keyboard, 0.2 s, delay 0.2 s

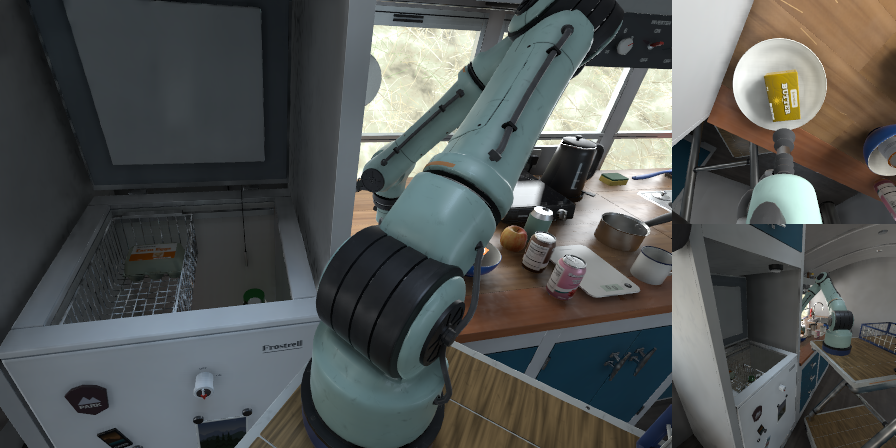R 144 510 747, 0 100 0, 51 0 86, 40. Camera 1423, 4 53 84, 100 -7 0

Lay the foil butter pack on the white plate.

esc
